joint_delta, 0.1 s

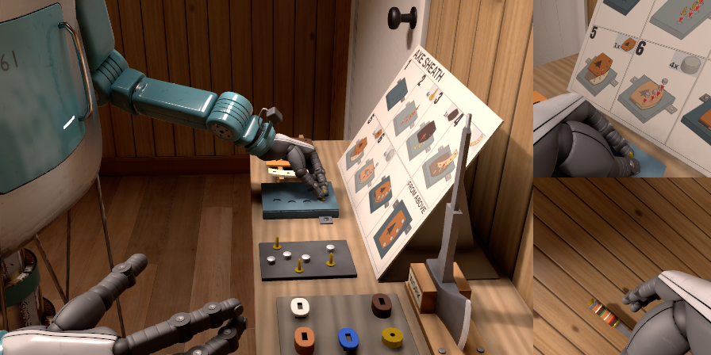R joints -22 41 -3 116 7 15 118, 416 -239 253, 45 89 9, 89 -45 5, 96, tips 15 -12 123, 21 106 124, 4 106 125. L joints -12 26 -4 106 -9 -47 112, 441 362 35, 61 -35 -71, -35 -92 15, 0, tips 15 -39 125, 16 -55 126, 6 -44 71. Torso joints 355. Base. Camera 584 -595 552, -22 86 -45, 97 25 -1

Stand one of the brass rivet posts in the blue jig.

L493459500498395513504500t500496499i500503499m500500501 B500500500
